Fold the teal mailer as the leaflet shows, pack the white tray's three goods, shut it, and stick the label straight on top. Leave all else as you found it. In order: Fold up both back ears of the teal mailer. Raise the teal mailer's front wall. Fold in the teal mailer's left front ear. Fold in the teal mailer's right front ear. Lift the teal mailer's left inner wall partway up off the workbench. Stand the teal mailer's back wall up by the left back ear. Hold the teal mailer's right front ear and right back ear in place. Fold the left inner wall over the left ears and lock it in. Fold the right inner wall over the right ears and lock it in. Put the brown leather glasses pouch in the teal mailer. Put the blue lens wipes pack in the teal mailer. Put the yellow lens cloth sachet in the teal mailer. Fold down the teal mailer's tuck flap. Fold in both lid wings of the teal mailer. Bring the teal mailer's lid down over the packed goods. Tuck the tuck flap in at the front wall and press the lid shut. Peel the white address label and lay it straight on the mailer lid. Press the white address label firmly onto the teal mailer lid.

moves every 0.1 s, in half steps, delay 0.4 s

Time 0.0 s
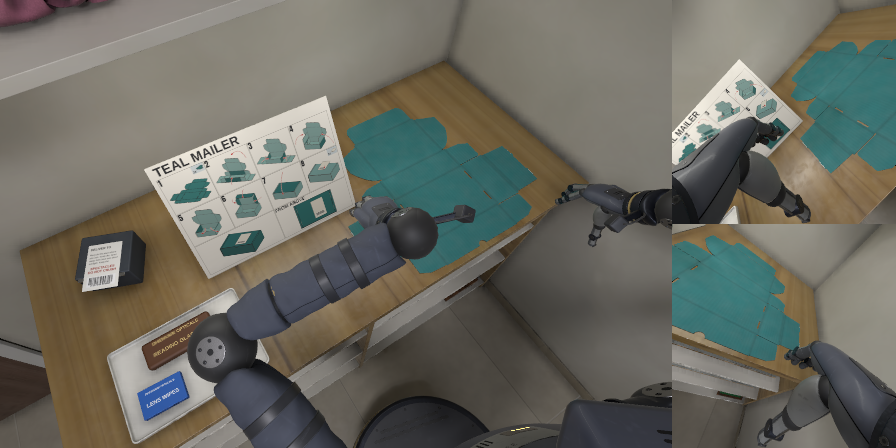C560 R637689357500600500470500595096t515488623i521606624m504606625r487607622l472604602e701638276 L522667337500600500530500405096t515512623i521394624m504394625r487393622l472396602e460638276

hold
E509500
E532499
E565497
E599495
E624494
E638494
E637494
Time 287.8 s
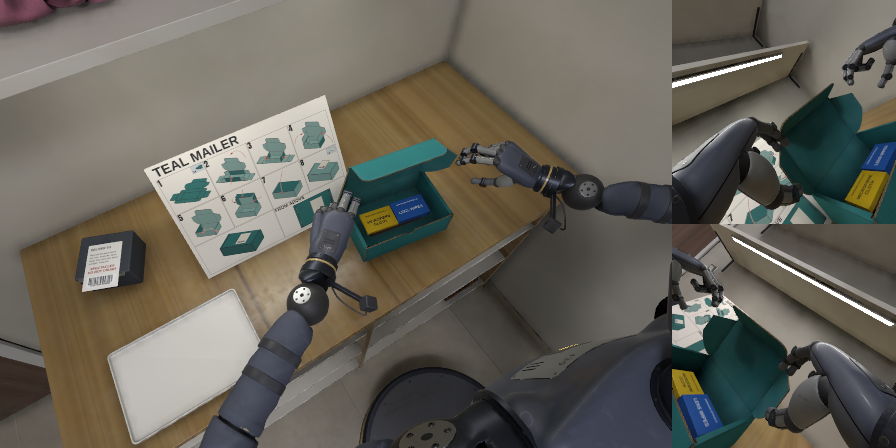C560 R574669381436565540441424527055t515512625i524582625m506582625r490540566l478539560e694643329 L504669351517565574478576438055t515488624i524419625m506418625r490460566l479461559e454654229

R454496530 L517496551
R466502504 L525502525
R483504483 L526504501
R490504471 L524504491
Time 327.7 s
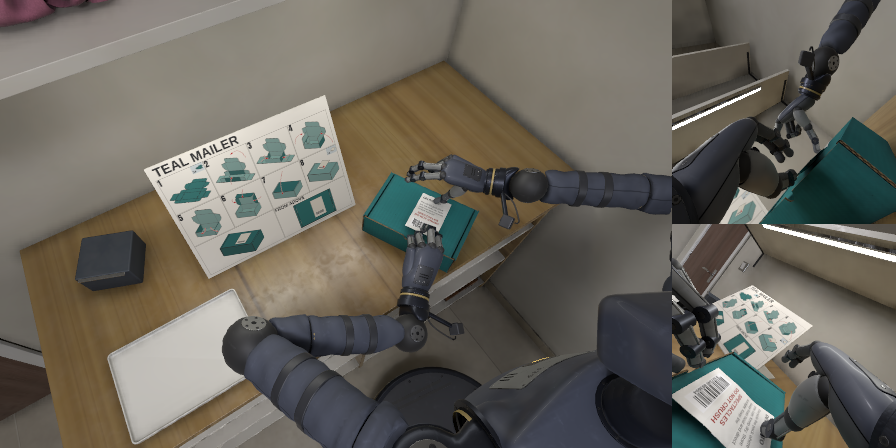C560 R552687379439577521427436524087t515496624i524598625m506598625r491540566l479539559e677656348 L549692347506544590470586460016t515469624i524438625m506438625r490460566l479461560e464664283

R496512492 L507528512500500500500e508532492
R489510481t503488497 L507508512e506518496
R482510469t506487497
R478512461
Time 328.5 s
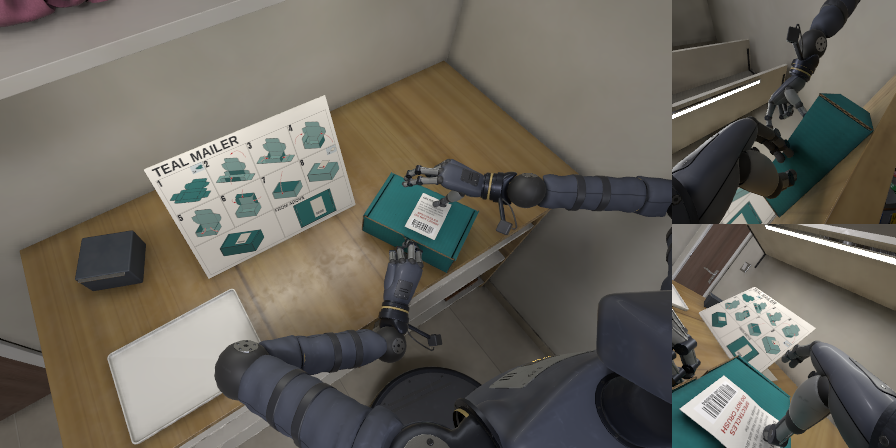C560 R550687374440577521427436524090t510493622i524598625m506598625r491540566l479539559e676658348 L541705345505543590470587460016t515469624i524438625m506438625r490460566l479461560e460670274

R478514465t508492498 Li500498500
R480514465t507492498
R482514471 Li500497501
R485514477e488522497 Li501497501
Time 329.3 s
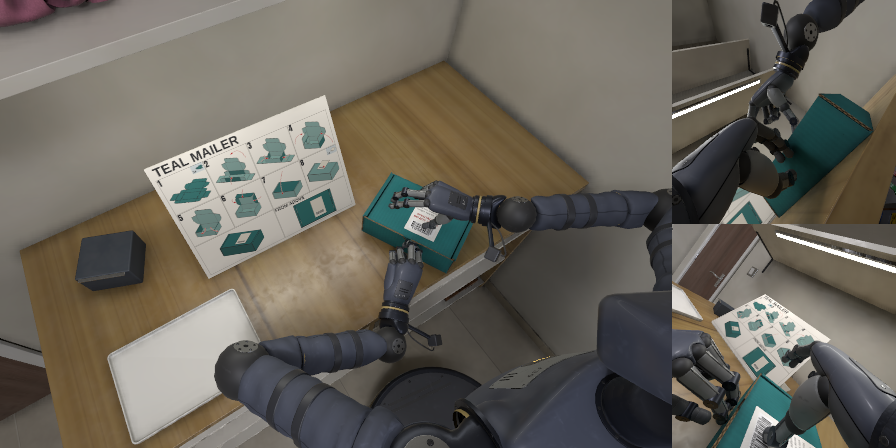C560 R541688360440577521427436524092t510491622i524598625m506598625r491540566l479539559e669667350 L541705345505543590470587460015t515469624i523439625m506438625r490460566l479461560e460670274

R500504498 L492496500t500507500i500489501m500493500
R506482500t505494499 L470482490t500515500i501478500m500485500
R522460503t504495499 L449466487t500517500i501474499m500483500
R548448507t500504503 L434452494i500486499
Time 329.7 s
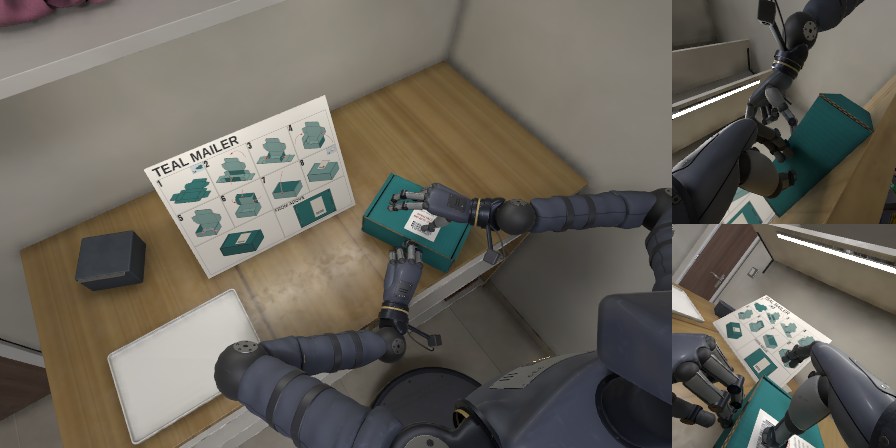C560 R541688359440577521427436524092t511491621i524598625m506598625r491540566l479539559e668667350 L541705345505543590470587460015t515469624i524439625m506438625r490460566l479461560e460670274

R572452510t499508504 L426444504i499499500
R587460515t498509504 L423442510e465434438
R593468515 L423444512i499504500e470438432
R593472515 L423444512i500502500e478446431
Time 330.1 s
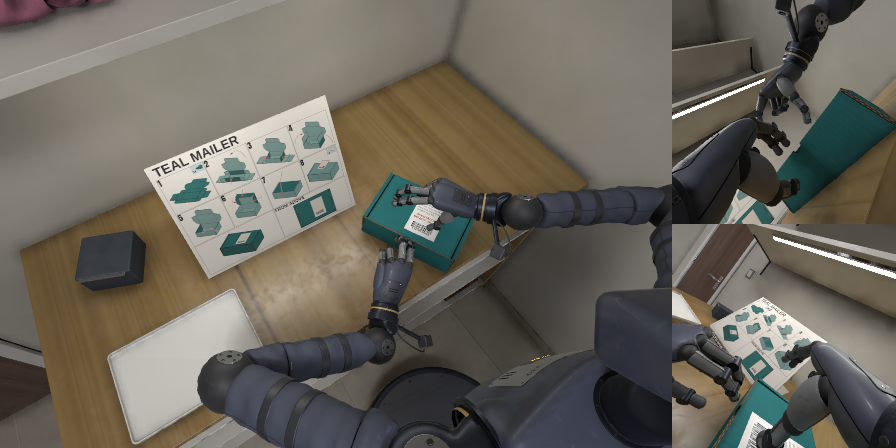C560 R544682360439577520427436524096t517485620i524598625m506598625r491540566l479539559e670664350 L533700344505544590470587460048t515483624i525416625m506423625r490460566l479461560e456666268

R583476514 L433452508
R558482509 L464474502
R536490506
R528494507
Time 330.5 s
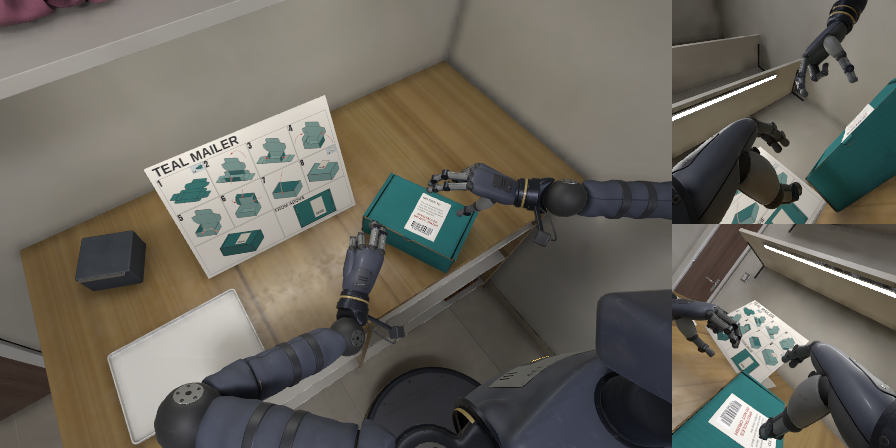C560 R563674363439576521428436524089t515494624i524598625m506598625r491540566l479539559e687651341 L517688346506544590470586460052t515487624i523419625m506420625r490460566l479461560e448652254

R526494507 L500502502
R528492503
R528490501
R518492501
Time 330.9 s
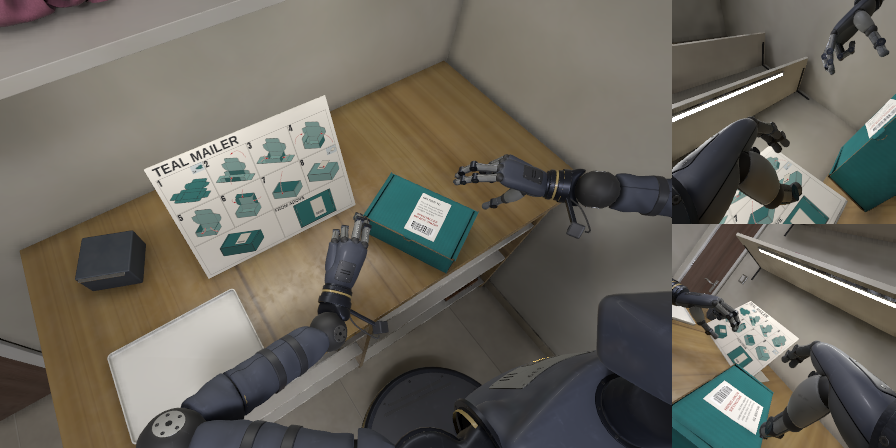C560 R575671365439576521428435524089t515495625i524598625m506598625r491540566l479539559e698642330 L510683346506543590470587460052t515487624i524420625m506420625r490460566l479461560e446647246

hold
R502502502
hold
hold
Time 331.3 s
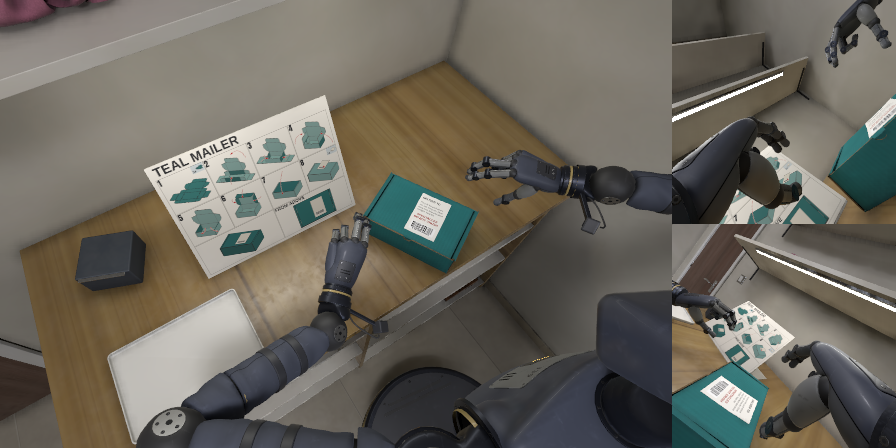C560 R581668366439576521428435525089t515495625i524598625m506598625r491540566l479539559e702639324 L510683346505543590470587460052t515487624i524420625m506420625r490460566l479461560e446647246

hold
hold
hold
hold
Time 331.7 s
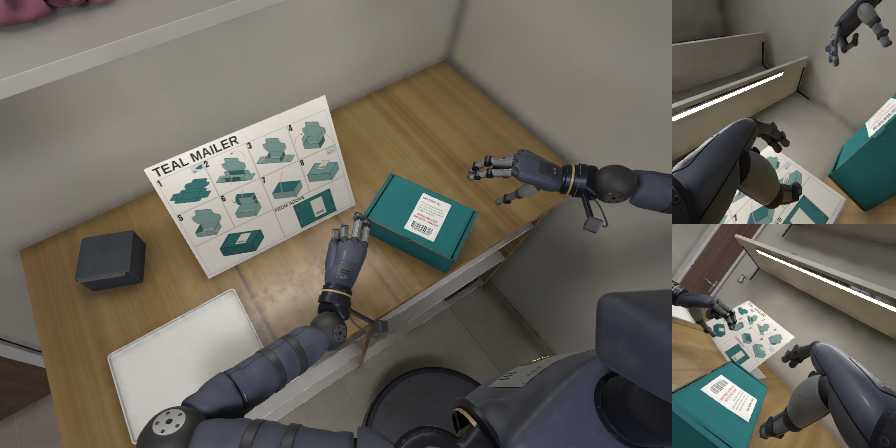C560 R581669366439577521428436525089t515495625i524598625m506598625r491540566l479539559e702639323 L510683347505543590470587460052t515487624i524420625m506420625r490460566l479461560e446647246

hold
L500500500
hold
hold
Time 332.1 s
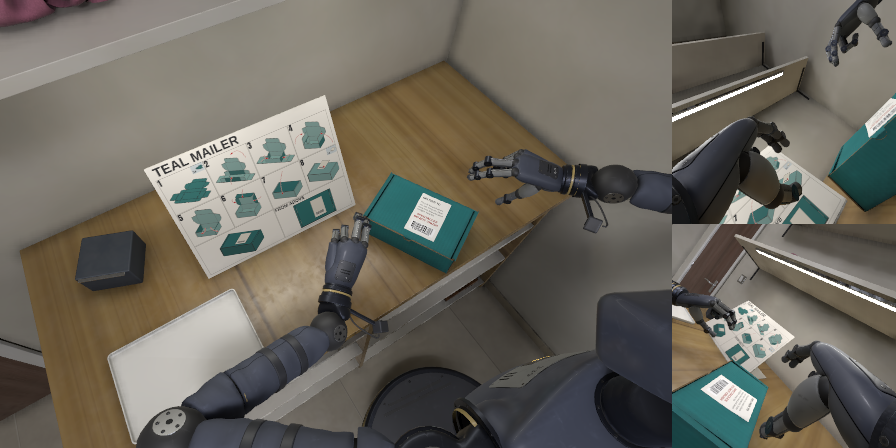C560 R581669366439577521427436525089t515495625i524598625m506598625r491540566l479539559e702639323 L510683347505543590470587460052t515487624i524420625m506420625r490460566l479461560e446647246

hold
hold
hold
hold
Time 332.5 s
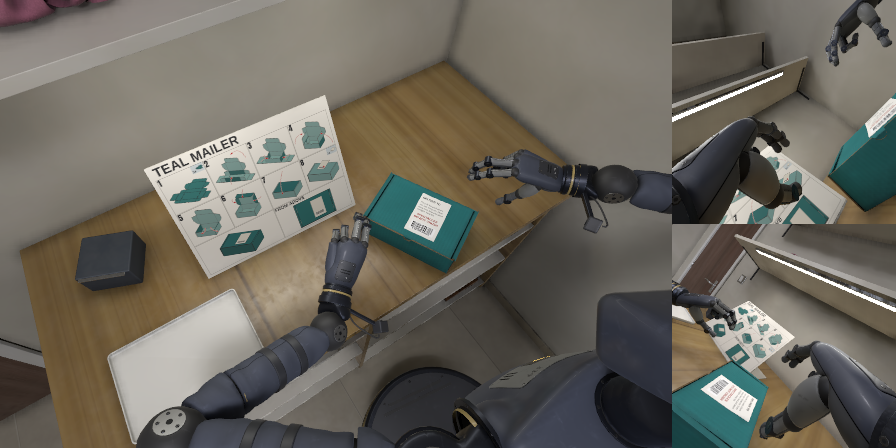C560 R581669366439577521427436524089t515495625i524598625m506598625r491540566l479539559e702639323 L510683347505543590470587460052t515487624i524420625m506420625r490460566l479461560e446647246

done
